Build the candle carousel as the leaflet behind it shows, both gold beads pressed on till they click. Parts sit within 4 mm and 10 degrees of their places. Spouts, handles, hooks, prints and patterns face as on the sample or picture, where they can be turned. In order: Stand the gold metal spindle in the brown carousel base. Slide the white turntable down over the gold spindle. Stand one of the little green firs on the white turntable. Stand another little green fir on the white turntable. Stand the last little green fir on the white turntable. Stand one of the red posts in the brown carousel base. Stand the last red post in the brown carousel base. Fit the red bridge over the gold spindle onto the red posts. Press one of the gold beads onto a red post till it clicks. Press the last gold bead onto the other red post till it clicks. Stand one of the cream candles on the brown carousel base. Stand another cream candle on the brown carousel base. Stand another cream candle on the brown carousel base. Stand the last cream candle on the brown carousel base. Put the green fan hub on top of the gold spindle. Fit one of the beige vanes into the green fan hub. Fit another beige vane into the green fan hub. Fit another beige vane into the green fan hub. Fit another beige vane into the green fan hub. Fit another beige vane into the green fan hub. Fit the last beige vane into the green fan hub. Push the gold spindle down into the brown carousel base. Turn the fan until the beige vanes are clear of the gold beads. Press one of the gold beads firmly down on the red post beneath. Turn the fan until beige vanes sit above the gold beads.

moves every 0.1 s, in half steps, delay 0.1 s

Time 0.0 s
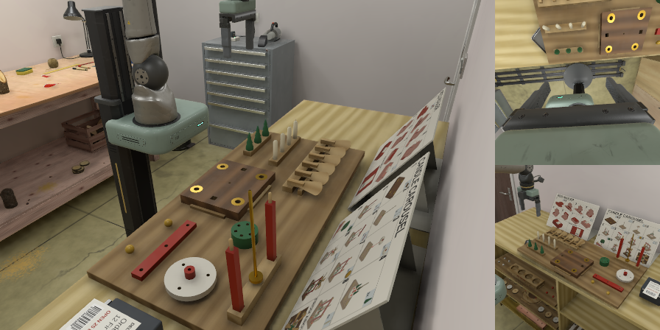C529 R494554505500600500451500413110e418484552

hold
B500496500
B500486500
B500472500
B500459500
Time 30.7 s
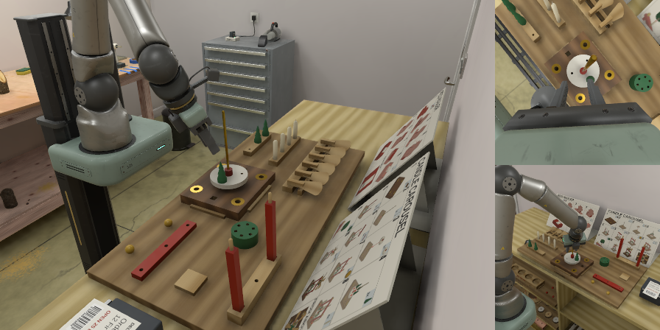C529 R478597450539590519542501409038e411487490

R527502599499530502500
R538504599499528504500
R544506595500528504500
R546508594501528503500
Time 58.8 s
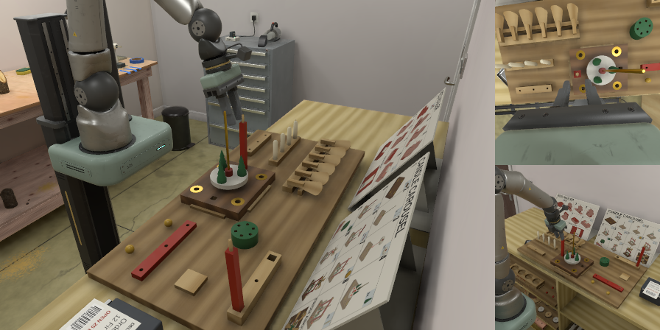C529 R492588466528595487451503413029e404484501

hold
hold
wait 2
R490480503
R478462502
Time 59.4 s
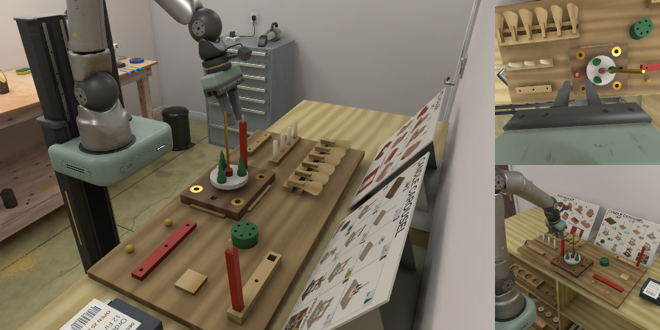C529 R492588466528595487451503413029e404484501

R466462484
R456474459500500500508
R452488433500498500500
R450498415499498497500
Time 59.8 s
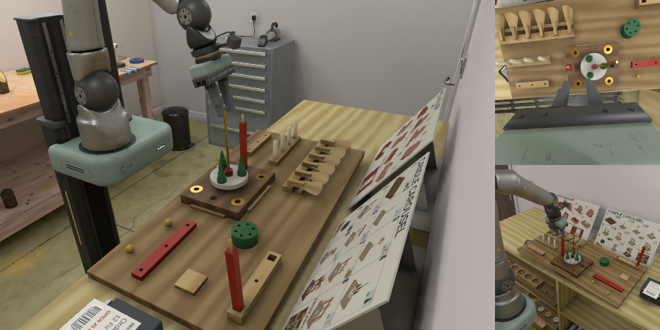C529 R485581462528595487451503413037e396484505

R458508406
R467512400498500499500
R477512396497500497500
R486514395
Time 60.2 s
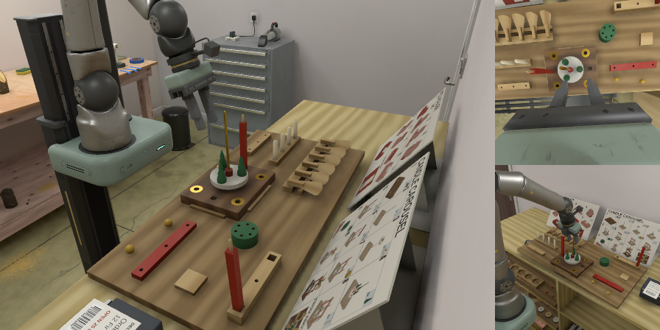C529 R476582442530595487452503413037e398484501

R495514395497500497500
R501516395
R503514396497502497500
R504514394e533522429
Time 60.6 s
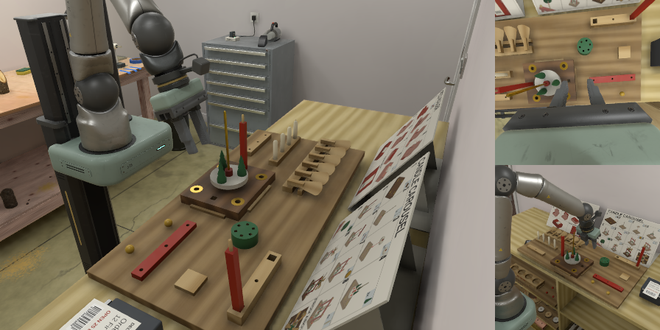C529 R474585419532594486452503412037e407486490

R506514395497502497500
R506516395
R511516399497500497500
R511516397
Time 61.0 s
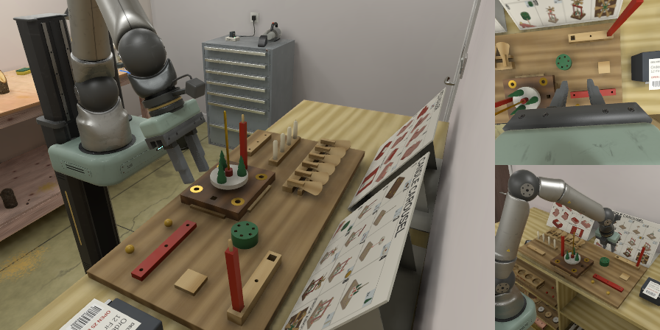C529 R475588396533593485451503413037e414492474

R512518395497500497500
R517520399
R524524404497502497500
R533526414
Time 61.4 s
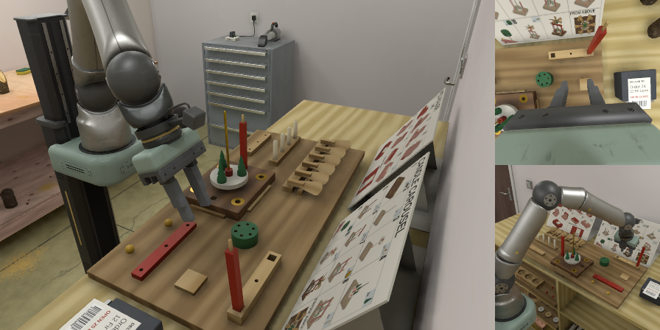C529 R478592376535592484451503413037e420502457

R535526439499500497500
R533522466
R519512486
R508504497
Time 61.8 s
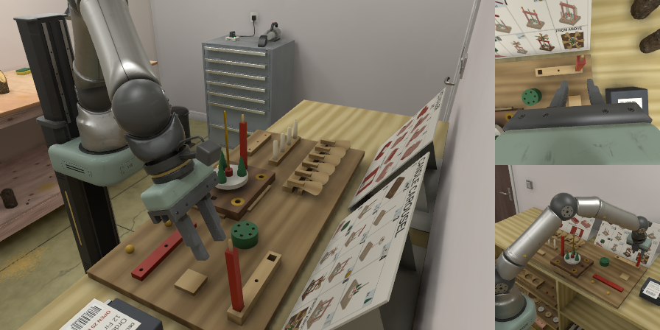C529 R485598359537592483451503413037e426513445

hold
hold
hold
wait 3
R509506495
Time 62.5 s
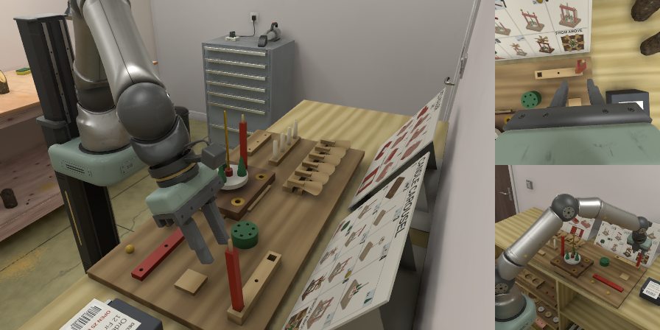C529 R486598359537591483451503413037e427513445

R520512489
R530520484500502500500
R533522483
R529518486
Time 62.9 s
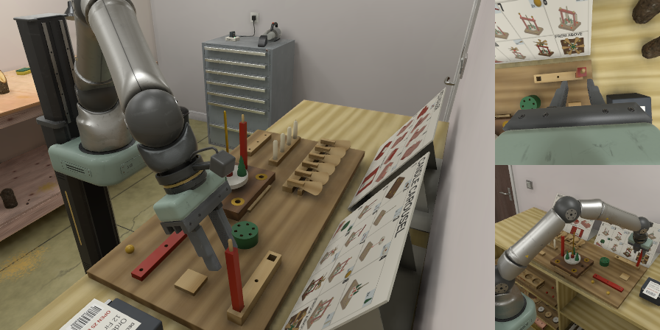C529 R490601356537591482450503413037e429517443

R520514489
R509506493
hold
hold
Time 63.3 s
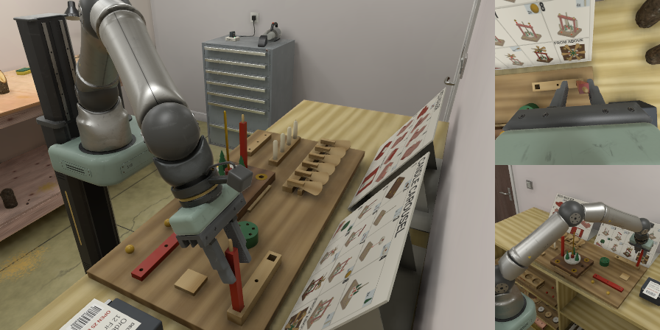C529 R495604354537591482450503413037e432522440

R499500502500500500463
hold
hold
hold
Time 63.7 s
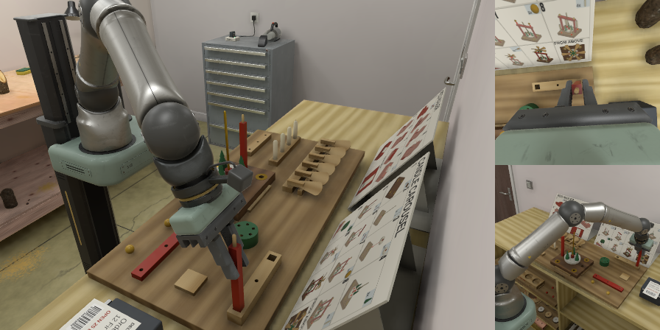C529 R494604354537591482450503413012e432522440

hold
hold
R501478498
R500454500
R496438509
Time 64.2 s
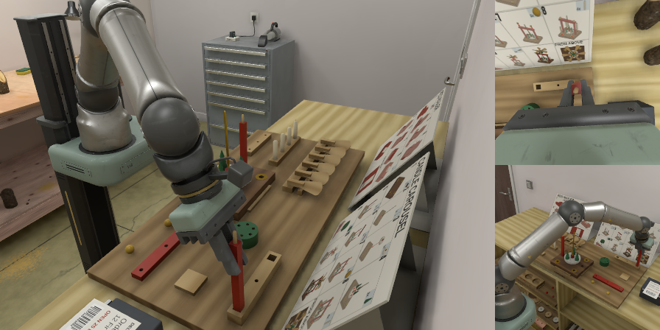C529 R495602354537591482450503413012e432521440

R493438523
R488452551
R483468579
R481478596
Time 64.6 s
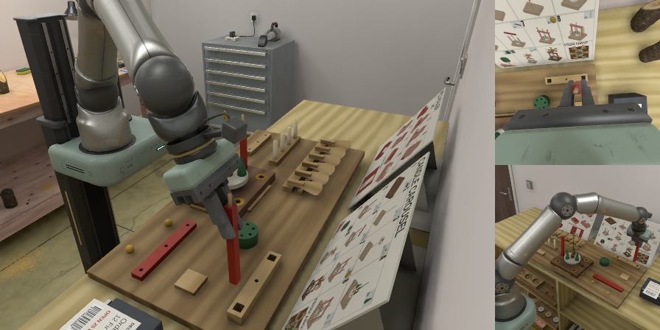C529 R493589362537591482450503413012e429513447

R479484601
R480490602
R479494601
R480496604
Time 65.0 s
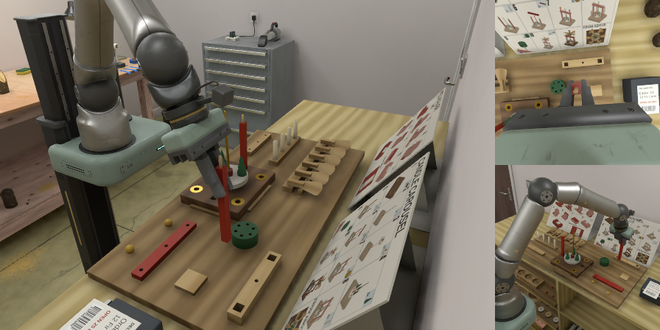C529 R488586384537591482450503413012e423499463

R480496604500498500500
R480498602
R479500601
R480502602
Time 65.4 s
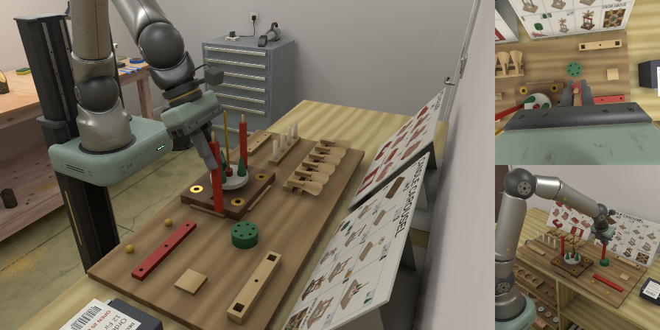C529 R484586407537591482451503413012e414490479

R479506599
R482518588
R486528572
R493536545
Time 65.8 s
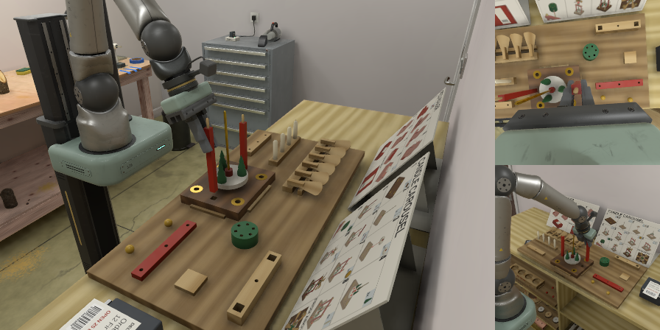C529 R479588427537591482451503413012e406486492

R496538520
R498526506502500501500
hold
hold
